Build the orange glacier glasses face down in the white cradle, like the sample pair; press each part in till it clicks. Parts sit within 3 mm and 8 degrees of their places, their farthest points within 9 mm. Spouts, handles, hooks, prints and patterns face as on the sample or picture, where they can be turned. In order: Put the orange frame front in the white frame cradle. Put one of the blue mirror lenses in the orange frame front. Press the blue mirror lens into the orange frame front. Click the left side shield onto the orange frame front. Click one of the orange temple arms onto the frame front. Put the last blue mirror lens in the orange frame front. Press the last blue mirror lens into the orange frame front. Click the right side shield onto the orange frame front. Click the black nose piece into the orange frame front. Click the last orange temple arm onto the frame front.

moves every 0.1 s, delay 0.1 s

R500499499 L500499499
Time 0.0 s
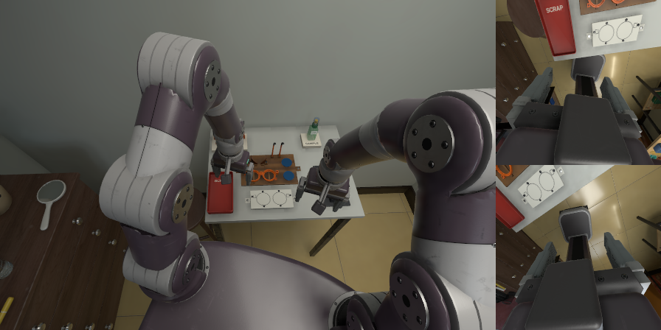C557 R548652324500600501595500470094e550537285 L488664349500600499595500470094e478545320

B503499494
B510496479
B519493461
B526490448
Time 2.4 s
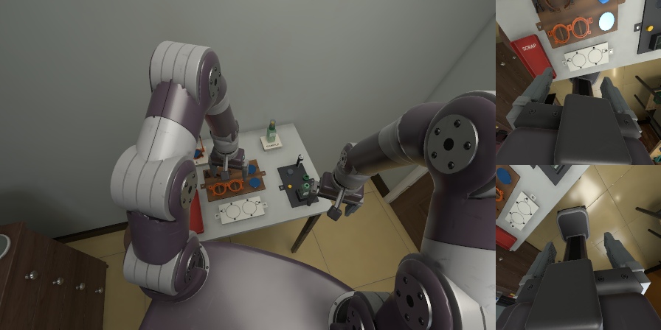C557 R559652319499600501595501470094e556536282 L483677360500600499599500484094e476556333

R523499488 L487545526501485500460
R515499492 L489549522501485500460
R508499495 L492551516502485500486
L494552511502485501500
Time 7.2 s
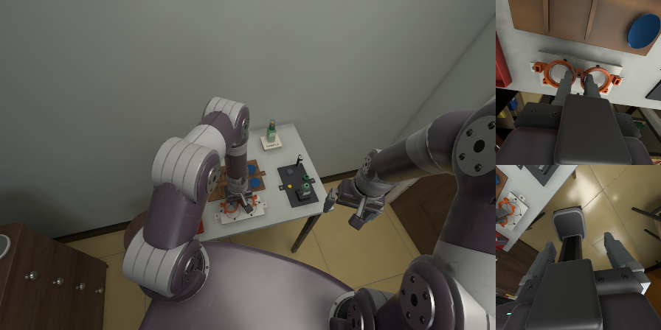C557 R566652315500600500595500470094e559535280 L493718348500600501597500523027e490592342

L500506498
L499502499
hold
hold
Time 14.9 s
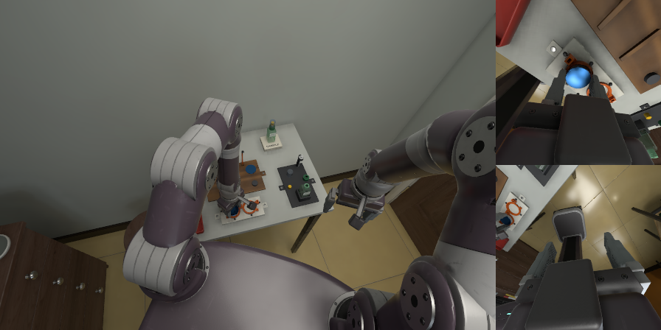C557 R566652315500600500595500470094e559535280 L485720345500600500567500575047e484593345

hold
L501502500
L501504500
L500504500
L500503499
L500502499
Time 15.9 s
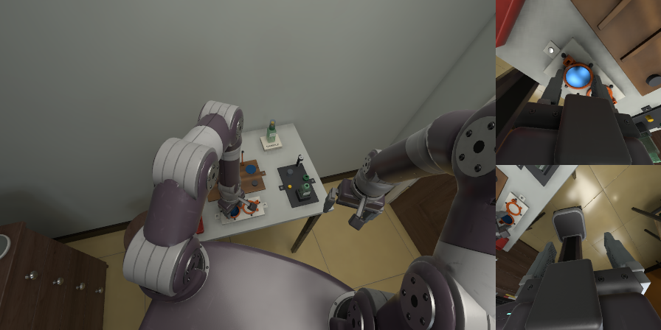C557 R566652315500600500595500470094e559535280 L485722346500600500567500574053e485595345

L499498499
hold
L500498499
hold
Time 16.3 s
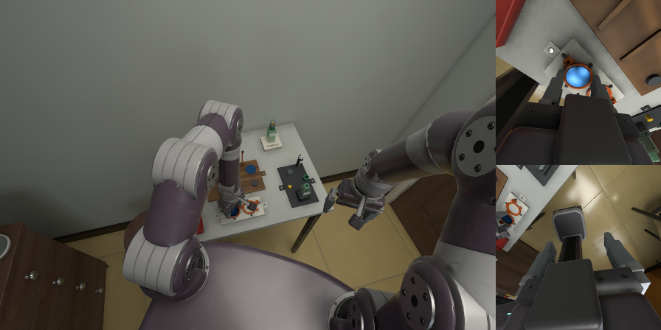C557 R566652315500600500595500470094e559535280 L485721346500600501567499575053e485594345

hold
L500499500500500500460
L499499500
hold
hold
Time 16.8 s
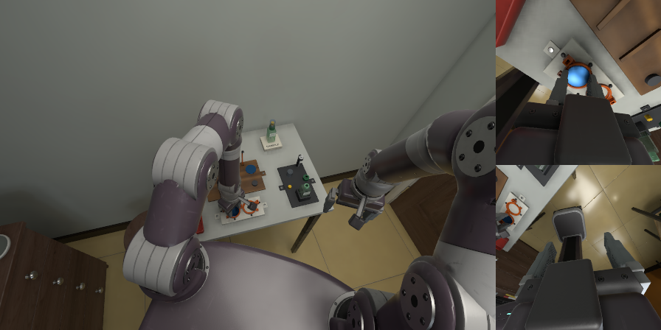C557 R566652315500600500595500470094e559535280 L485721346500600501567500575023e485594345

L500500499
L500502499
L500504499
L500506500
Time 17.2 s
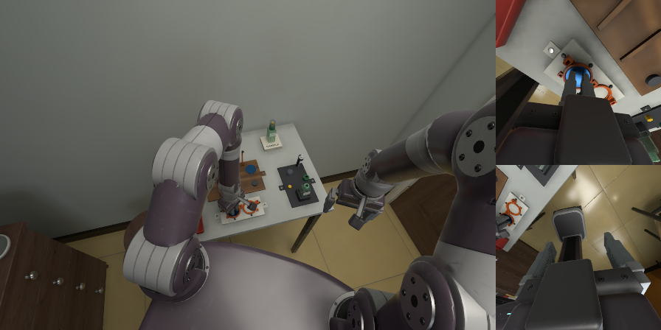C557 R566652315500600500595500470094e559535280 L485722346500600500567500575013e485595346

L499508500
L499511499
L499513499
L499500501
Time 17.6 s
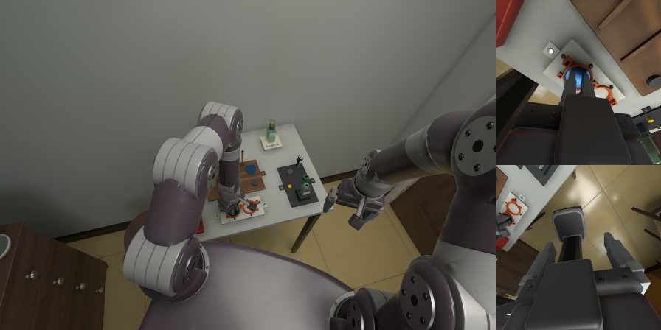C557 R566652316500600501595500470094e559535281 L485723347500600501567499575013e484596347

hold
hold
hold
hold
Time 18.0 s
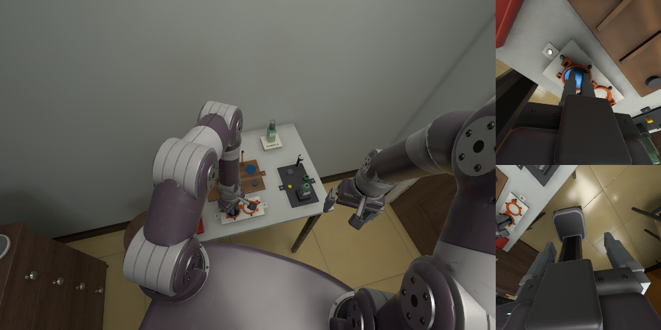C557 R566652315500600500595500470094e559535280 L485722346500600500567500575013e484595345

L500499499
L500494499
L499488501
L494482510
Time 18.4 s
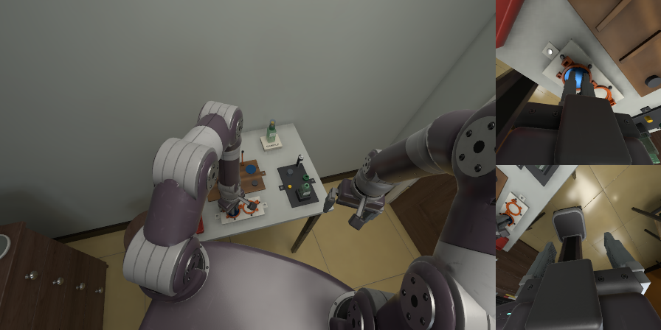C557 R566652315500600500595500470094e559535280 L485722346500600500567500575013e484595346

L488480522500500500506
L483483535
L479488544
L477491548
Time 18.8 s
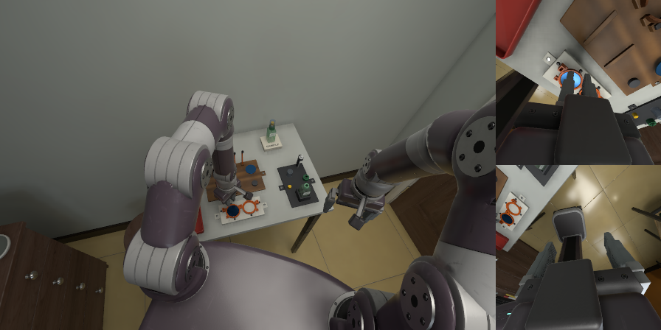C557 R566652315500600500595500470094e559535280 L480714358500600501567500574019e476588348

L476493548
L476494547
L477495545
L481498538
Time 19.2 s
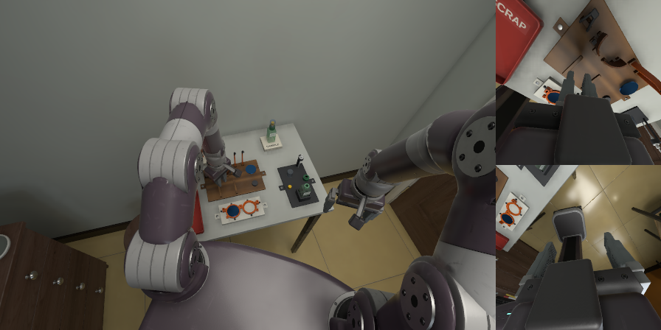C557 R567652315500600500595500470094e559535280 L470712378501600500567500575019e467591351

L486502528
L493506515
L498508505
L500506499
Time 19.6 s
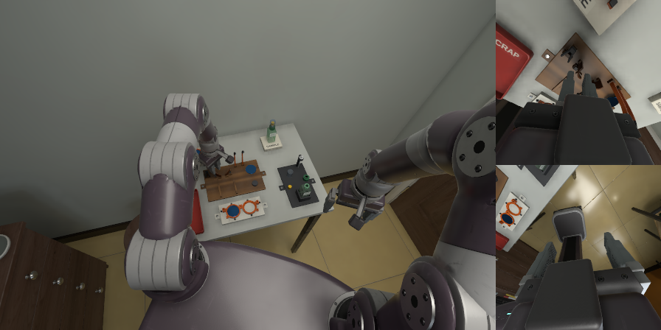C557 R567652315500600500595500470094e559535279 L466713388501600500567500575019e464595353

hold
hold
hold
L502503499
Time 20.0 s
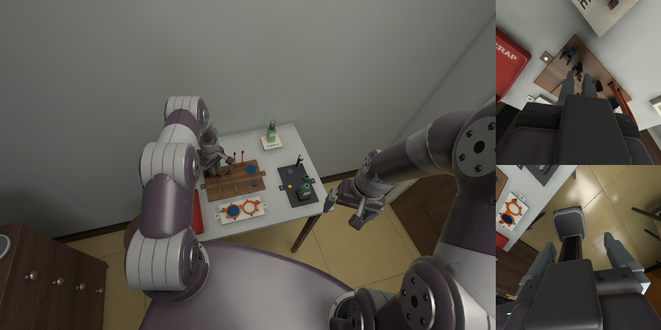C557 R566652315500600500595500470094e559535280 L466715388500600500567500575019e464597353

L502507498
L502511498
L501512499
L500510499
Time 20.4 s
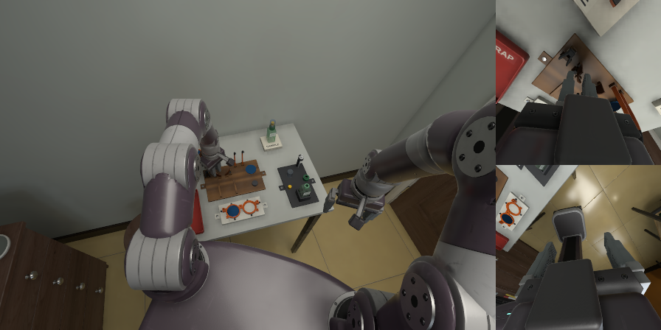C557 R566652315500600500595500470094e559535280 L466718388500600500567500574019e465600353

L500507499
L500503499
hold
L500499499
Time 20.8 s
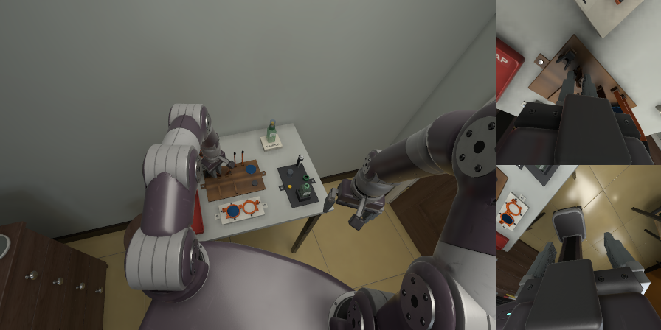C557 R567652315500600500595500470094e559535280 L466721388500600500567500575019e465603354

L500499499500500501481
L500499499
L500499499500500500500
hold
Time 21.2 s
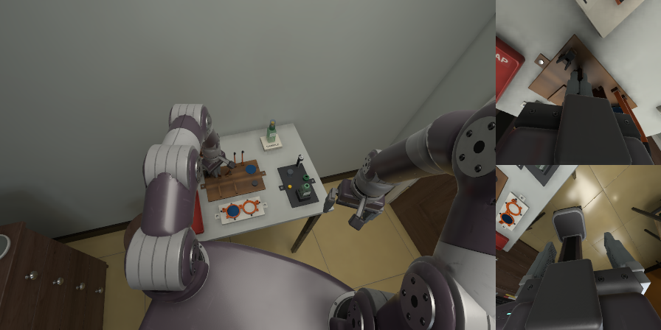C557 R566652315500600500595500470094e559535280 L466721388500600500567500575006e465603354

hold
hold
L500492499
L501485496
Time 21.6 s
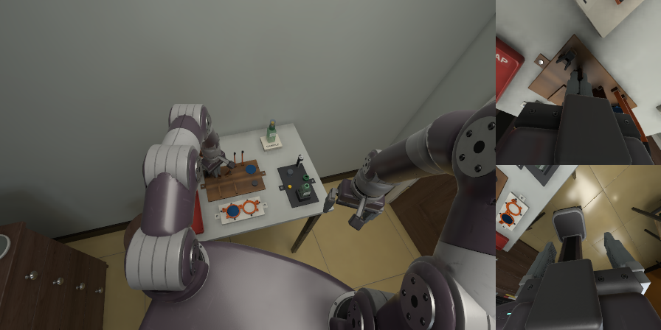C557 R566652315500600500595500470094e559535280 L466721388500600500567500574006e465603354

L504482485
L509484472
L514489460
L517494451
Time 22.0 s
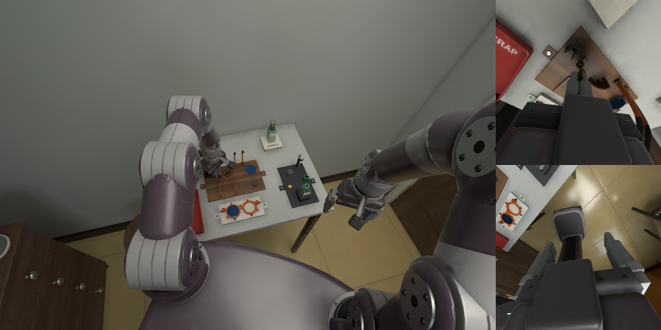C557 R567652315500600500595500470094e559535280 L468715382500600501567500575006e466595352

L518497447
Re500500500 L518499446e518489495
Re500500499 L518501446e520493497
L517502447
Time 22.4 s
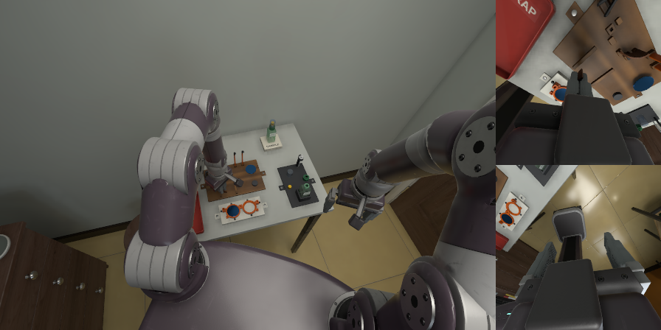C557 R566652315500600500595500470094e559535280 L474714362500600501567500574006e473588349

L514503454
L511505465
L506508479
L502509491
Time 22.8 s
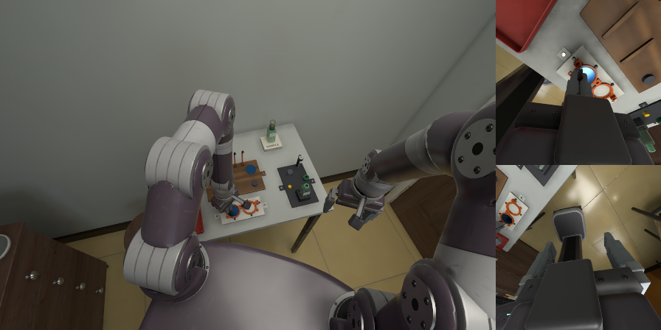C557 R566652315500600500595500470094e559535280 L480716342499600501567500574006e482590346

L500507498
hold
hold
hold
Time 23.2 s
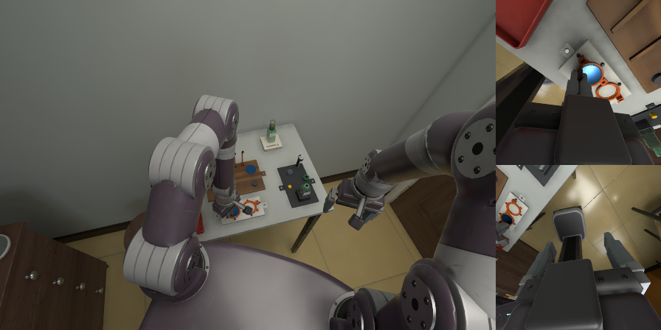C557 R567652315500600500595500470094e559535280 L481718341500600500567500575006e482592346

hold
hold
hold
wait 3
L500501499
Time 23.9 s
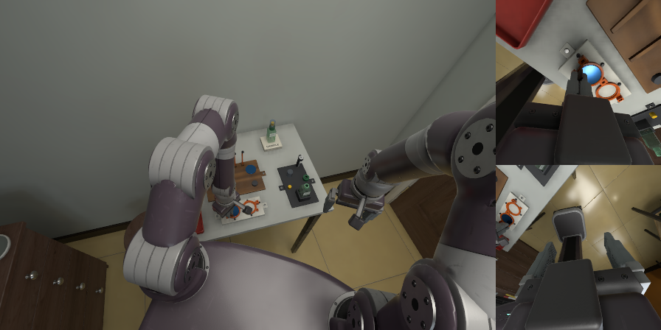C557 R566652315500600500595500470094e559535280 L481718341500600500567500574006e482591346

L500504499
L500505499
L499505499
hold
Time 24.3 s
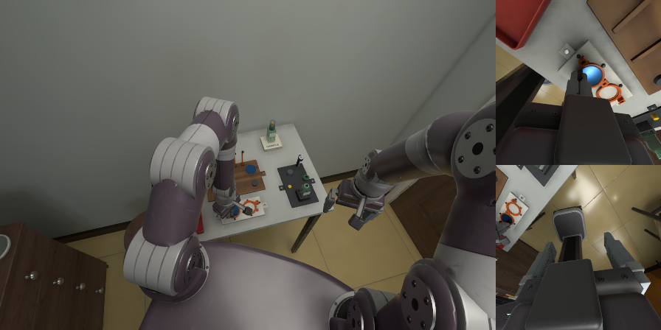C557 R566652315500600500595500470094e559535280 L481720341500600500567500574006e482594347

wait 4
L500501499
hold
hold
L500503499
L500506499
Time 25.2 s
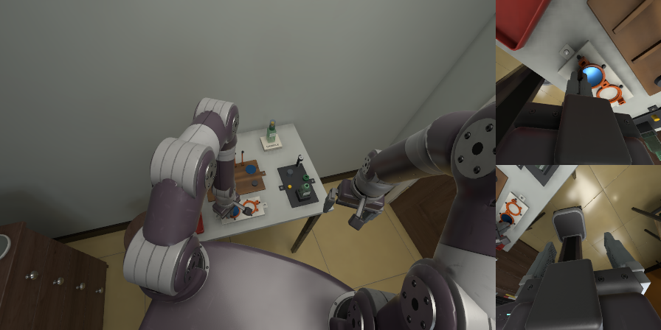C557 R566652315500600500595500470094e559535280 L481720341500600500567500574006e482594347

L500508499
L499510499
L499511499
hold
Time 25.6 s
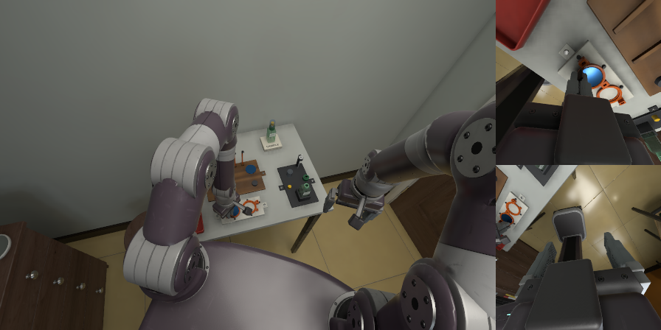C557 R566653316500600501595500470094e559536281 L481721342500600500567500574006e482594348

hold
hold
L499505499
L499500499500500500510
hold
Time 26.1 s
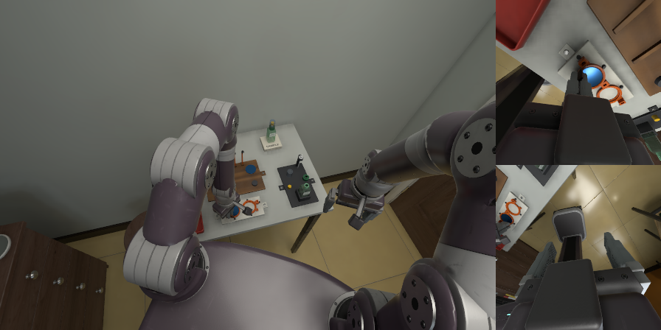C557 R566653316500600500595500470094e559536280 L481721341500600500567500574006e482594347

L500499499
hold
hold
hold
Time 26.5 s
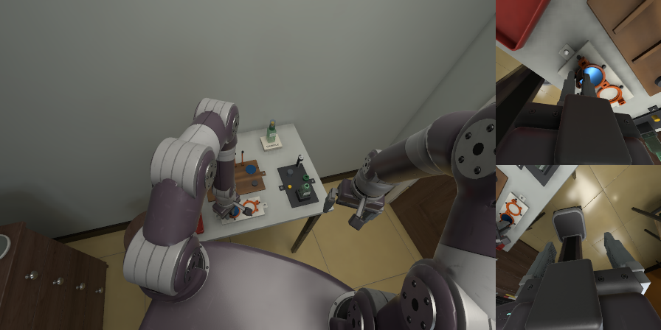C557 R566652315500600500595500470094e559535280 L481720341500600500567500574016e482594347

hold
L499493500
L500484500500501500500
L502472504500506500500
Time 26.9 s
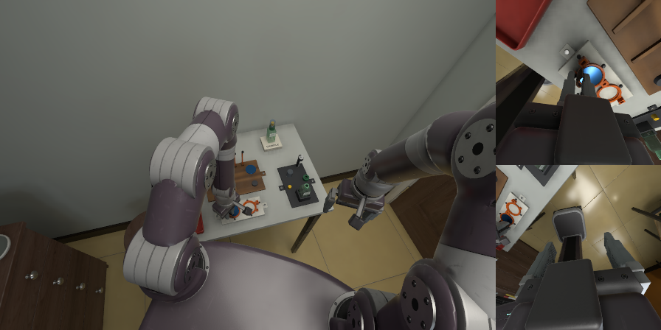C557 R566652315500600500595500470094e559535279 L480719341500600500567500574016e482593346

L504466510500511500508
L508472522500514500500
L513485533500514500500
L516497544500516500500
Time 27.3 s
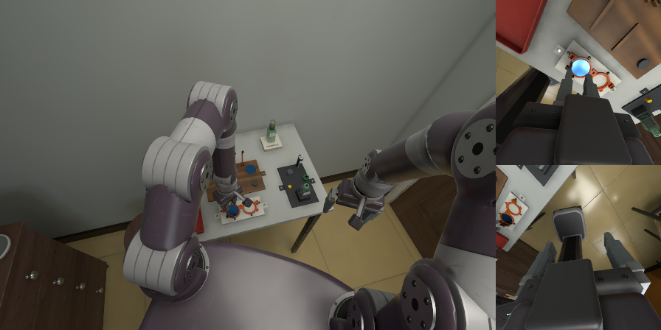C557 R567652315500600500595500470094e559535280 L484707350500600501579500561024e482580345

L517505551500517500500
L515509553500518500500
L511509553500518500500
L503506552501518500500
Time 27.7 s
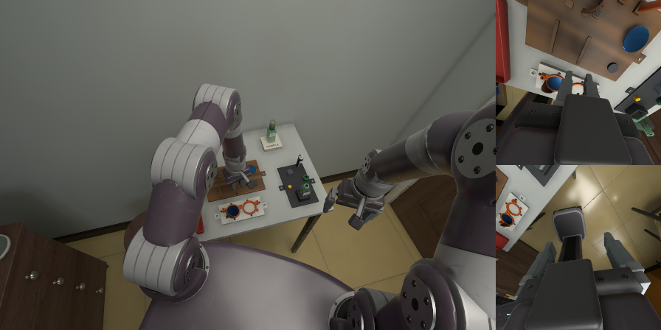C557 R566652315500600500595500470094e559535279 L490710369500600500591500542024e483585347

L497503548501516500500
L494501537501510500500
L495500523501505500500
L497499511
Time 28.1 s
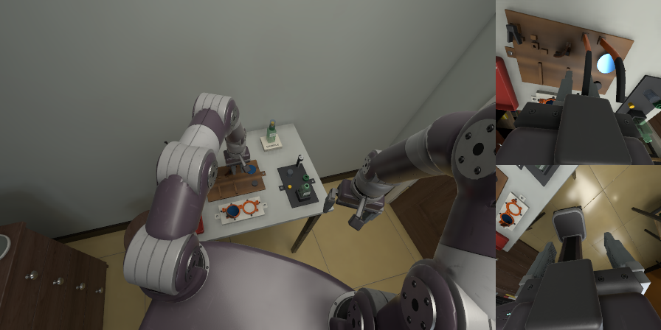C557 R566652315500600500595500470094e559535279 L490712387500600499597500524024e481594351

hold
hold
hold
hold
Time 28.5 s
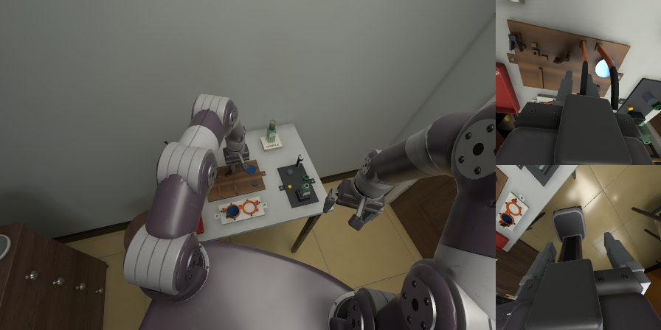C557 R566652315500600500595500470094e559535279 L489712389500600500597500523024e480596352

hold
L498499504500500500495
L496499510
L495499517
L494499521
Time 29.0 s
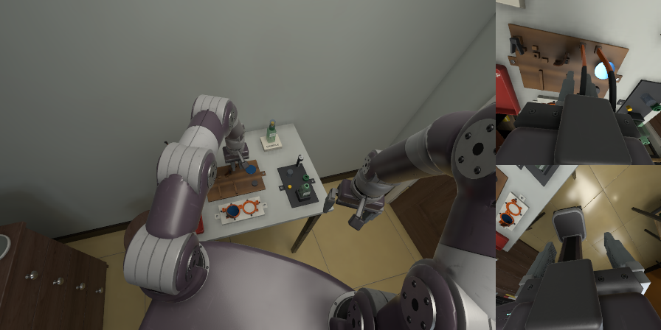C557 R566652315500600500595500470094e559535279 L488712391500600500597500523019e479597353

L494499519
L496499513
L498498506
L499498501
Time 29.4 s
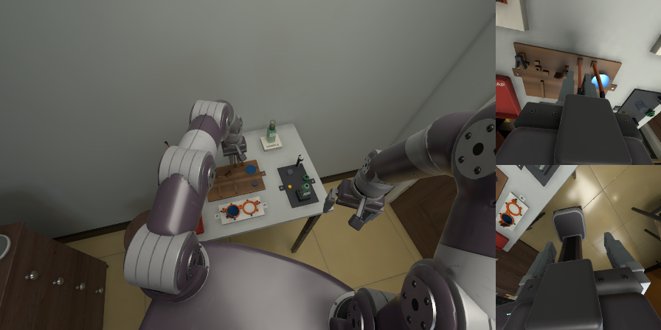C557 R566652315500600500595500470094e559535279 L487712398500600500597500523019e478602354

hold
L500499499501500500481
hold
L500499499500500500500
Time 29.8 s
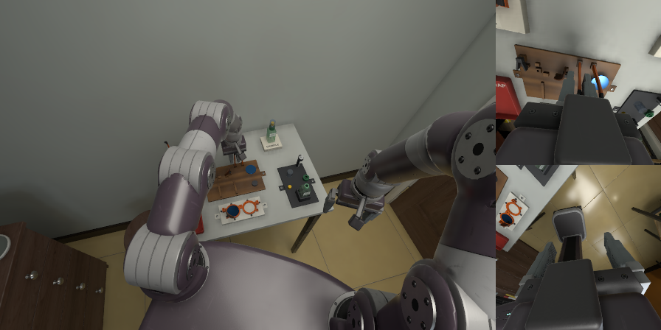C557 R566652315500600500595500470094e559535279 L486711399500600500597500523009e477602354

hold
hold
hold
L500496499
L500492499
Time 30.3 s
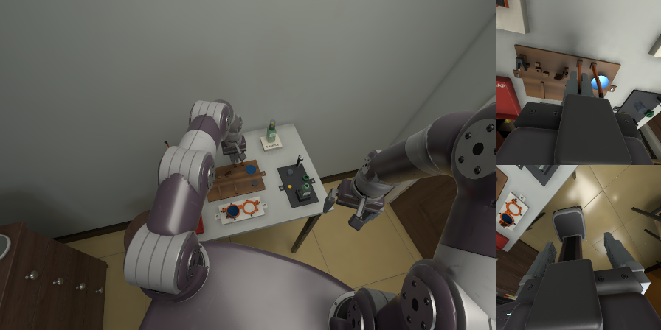C557 R566652315500600500595500470094e559535279 L486711399500600500597500523009e477602354

L500489499
L500488496
L498487486
L496488473
